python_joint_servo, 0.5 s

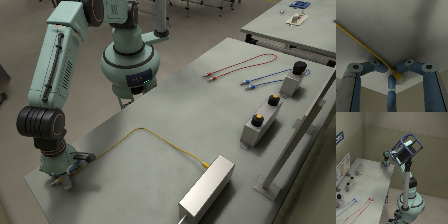R joints 33 55 59 -7 56 27, 517 -400 861, -6 -18 -98, 57 -81 11, 23, tips 0 -18 132, 17 10 132, -18 10 133. Torso joints 269. Camera 941 -205 1430, -66 26 -71, 42 90 -6
arm.servo_j([0.571, 0.961, 1.038, -0.123, 0.978, 0.471])
arm.gripper.move(0.023)
arm.move_thumb(0.000, -0.018, 0.132)
arm.move_index(0.017, 0.010, 0.132)
arm.move_middle(-0.018, 0.010, 0.133)
torso.move(0.269)

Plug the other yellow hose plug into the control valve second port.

arm.servo_j([0.571, 0.965, 1.037, -0.126, 0.975, 0.474])
arm.gripper.move(0.015)
arm.move_thumb(0.000, -0.013, 0.133)
arm.move_index(0.015, 0.008, 0.132)
arm.move_middle(-0.016, 0.009, 0.133)
